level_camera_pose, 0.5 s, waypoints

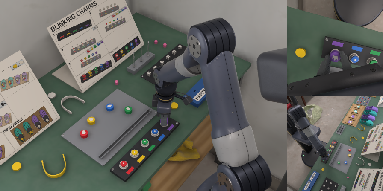R 78 1034 889, 1 100 -1, -13 -1 -99, 29. Base. Camera 1874, 0 71 70, 100 0 0
R520758472501600499487499401029 B500500500

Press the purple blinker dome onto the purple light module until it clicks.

R520759472501600499487499401020
